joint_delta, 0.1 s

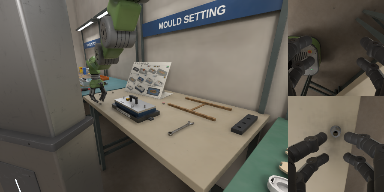R joints -48 43 12 32 147 106 45, 464 238 33, 0 0 -100, -87 50 0, 24, tips 19 -20 146, 18 20 146, -18 19 147, -18 -20 146. L joints 45 7 39 67 119 149 -105, 406 527 100, 0 0 -100, 100 2 0, 70, tips 18 43 147, 18 -43 147, -18 -43 147, -18 43 147. Torso joints 759. Base. Camera -314 -347 325, 91 29 -29, 29 -96 -3

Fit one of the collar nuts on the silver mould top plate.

R500520466485519459520501t500500500i500500500m500501500r500500500 L500500500500500500500499t500500500i500499500m500500500r500499500 B500500500
